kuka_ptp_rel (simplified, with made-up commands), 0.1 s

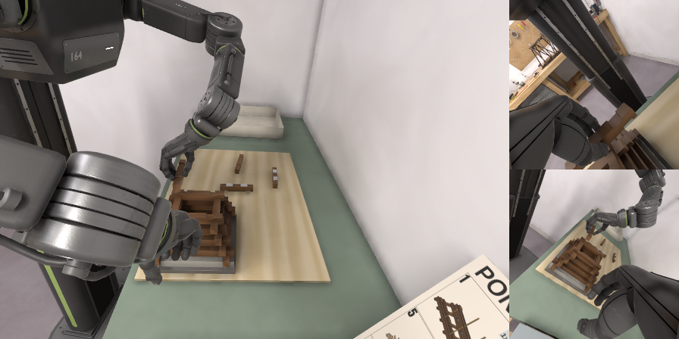R joints 87 78 -108 90 129 -65 -94, 425 -379 241, 0 0 -100, 0 100 0, 28, tips 13 19 105, 18 60 106, 3 59 105, -11 60 102, -23 61 92. L joints 79 3 -109 84 119 -73 -101, 329 -68 184, 0 1 -100, 99 11 1, 13, tips 13 -27 105, 18 -53 105, 4 -52 105, -11 -50 102, -23 -48 92. Torso joints 930. Base. Camera 557 -619 556, -7 85 -52, 99 13 8

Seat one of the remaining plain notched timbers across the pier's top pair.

R: PTP_REL {A1 -0.04, A2 -0.02, A3 -0.03, A4 0.07, A5 -0.04, A6 0.11, A7 0.05}
R: GRIP(27.3)
L: PTP_REL {A1 -2.32, A2 -1.79, A3 1.00, A4 -3.98, A5 -1.59, A6 -1.32, A7 -1.35}
L: GRIP(0.0)
